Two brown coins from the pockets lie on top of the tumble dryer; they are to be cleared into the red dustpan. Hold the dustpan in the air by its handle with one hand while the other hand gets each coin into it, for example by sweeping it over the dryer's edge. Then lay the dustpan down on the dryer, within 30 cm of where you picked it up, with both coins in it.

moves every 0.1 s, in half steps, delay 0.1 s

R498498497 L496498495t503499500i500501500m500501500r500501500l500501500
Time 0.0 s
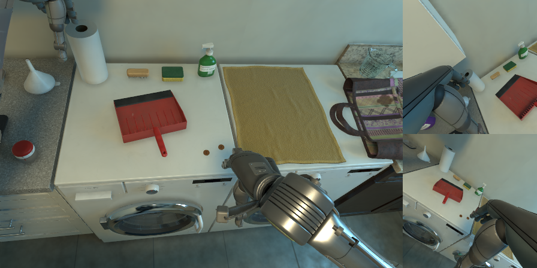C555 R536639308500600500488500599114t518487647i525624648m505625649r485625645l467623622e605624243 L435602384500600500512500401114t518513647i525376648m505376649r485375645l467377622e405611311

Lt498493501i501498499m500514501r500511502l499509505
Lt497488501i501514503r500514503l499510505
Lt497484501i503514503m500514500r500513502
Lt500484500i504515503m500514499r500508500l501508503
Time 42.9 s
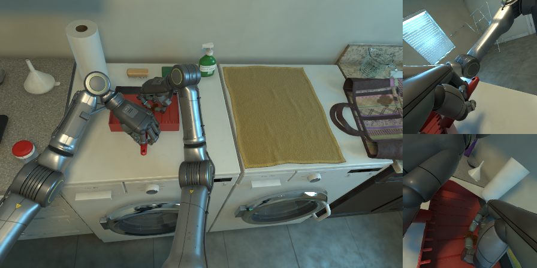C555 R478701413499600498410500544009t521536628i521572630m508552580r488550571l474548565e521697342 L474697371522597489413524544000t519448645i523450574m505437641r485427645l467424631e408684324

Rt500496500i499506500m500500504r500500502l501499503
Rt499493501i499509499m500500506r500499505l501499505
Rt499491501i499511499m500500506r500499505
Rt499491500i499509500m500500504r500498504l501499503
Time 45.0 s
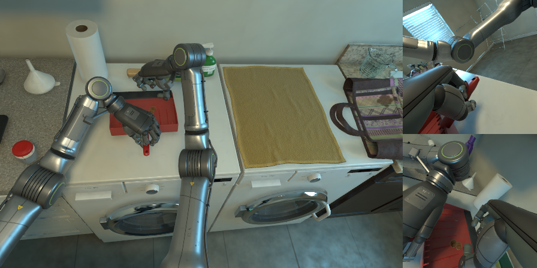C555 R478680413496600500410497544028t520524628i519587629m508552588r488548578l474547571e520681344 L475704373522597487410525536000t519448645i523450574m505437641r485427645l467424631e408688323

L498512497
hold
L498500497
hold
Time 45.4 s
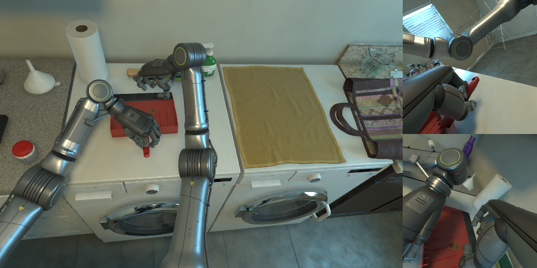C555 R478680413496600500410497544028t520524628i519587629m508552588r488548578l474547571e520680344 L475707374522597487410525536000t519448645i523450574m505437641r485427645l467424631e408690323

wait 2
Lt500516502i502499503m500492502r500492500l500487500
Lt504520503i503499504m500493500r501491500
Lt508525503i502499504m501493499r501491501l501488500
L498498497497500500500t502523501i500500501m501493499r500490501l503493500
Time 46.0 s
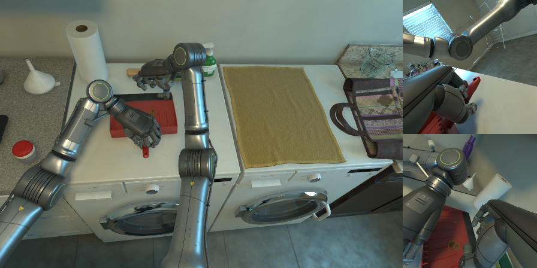C555 R478680413496600500410497544028t520524628i519587629m508552588r488548578l474547571e520680344 L475707374522597488410525536001t520460647i525450577m505432642r486421645l466414631e408690323

Lt496520500i499501499m500492501r500490500l503495500
Lt493516499i499501498m499489504r499491500l502496500
L498498494t496507499m499488504r499490500l500496500
Lt497503499m500487504r499490499l500496500
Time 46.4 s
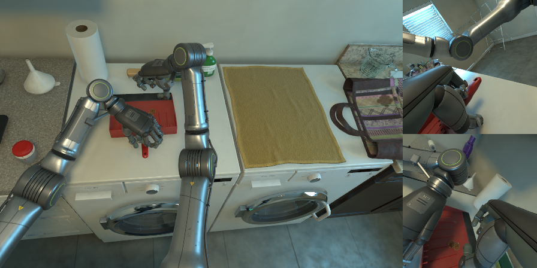C555 R478680413496600500410497544028t520524628i519587629m508552588r488548578l474547571e520680344 L475707374522597487410525536031t520485648i525450577m505422643r486409645l469406631e408689323

Li500500499m500487503r500492499l500496500
Lt499499500m500488502l500496500
Lt499498501m500492502l499496500
Lt500495501l499496499
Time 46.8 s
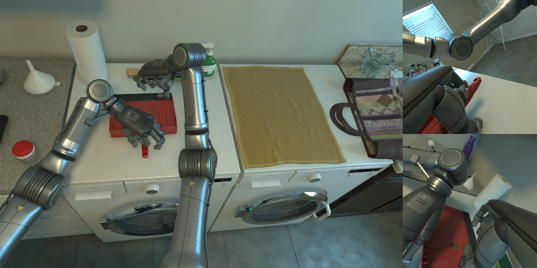C555 R478680413496600500410497544028t520524628i519587629m508552588r488548578l474547571e520680344 L475707374522597487410525536042t518488647i525450576m505406647r485399644l469401631e408689323

Lt500493501l499495499
Lt501495501l499495499
L496492495500498500500t501501500l499498500
L495484496t501507499l500499500
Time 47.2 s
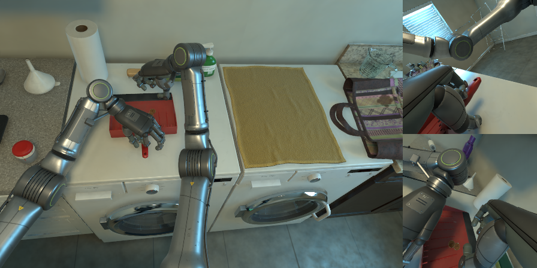C555 R478680413496600500410497544028t520524628i519587629m508552588r488548578l474547571e520680344 L475707374522597487410525536038t518482648i525450576m505402649r485399644l468394630e408689323

L492472499502496499500
L490460500502494499500t500503500
L488446501500490500500
L486436501500488500500t499499500
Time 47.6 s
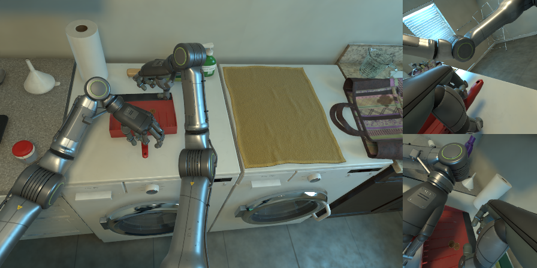C555 R478680413496600500410497544028t520524628i519587629m508552588r488548578l474547571e520680344 L474703374522597488409525534044t518488648i525450576m505402649r485399644l467393630e407688324

L484422502500486500500
L481414505500482500500
L481410505500482500500t500499500
L480414503500482500500
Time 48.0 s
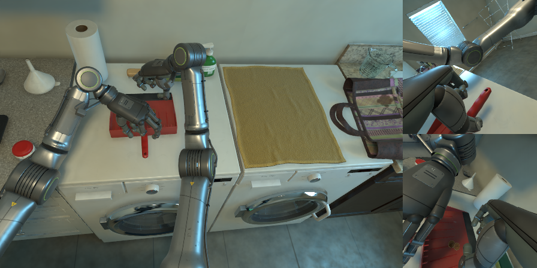C555 R478680413496600500410497544028t520524628i519587629m508552588r488548578l474547571e520680344 L472690375523597489407525526043t518487648i525450576m505402649r485399644l467393630e405682325

L484430502502486499500
L489452499502490499500
L493474498
hold
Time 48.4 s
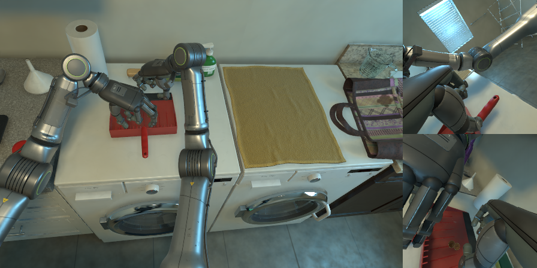C555 R478680413496600500410497544028t520524628i519587629m508552588r488548578l474547571e520680344 L469678377524597492405525517042t518486648i525450576m505402649r485399644l467393630e402676326

L498496497
hold
hold
hold
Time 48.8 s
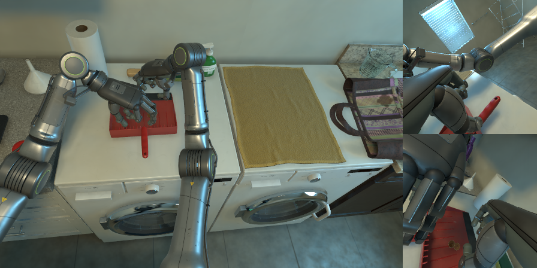C555 R478680413496600500410497544028t520524628i519587629m508552588r488548578l474547571e520680344 L469676377524597492405525516042t518486648i525450576m505402649r485399644l467393630e401675326

hold
hold
hold
hold
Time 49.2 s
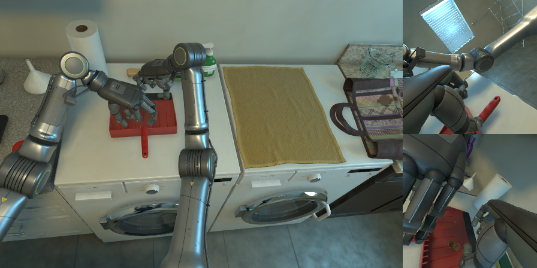C555 R478680413496600500410497544028t520524628i519587629m508552588r488548578l474547571e520680344 L469676377524597492405525516042t518486648i525450576m505402649r485399644l467393630e401675326

hold
hold
hold
hold
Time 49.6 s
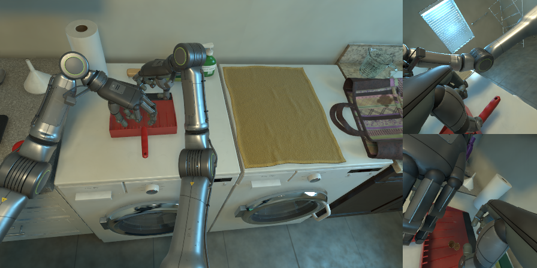C555 R478680413496600500410497544028t520524628i519587629m508552588r488548578l474547571e520680344 L469676377524597492405525516042t518486648i525450576m505402649r485399644l467393630e401675326

done
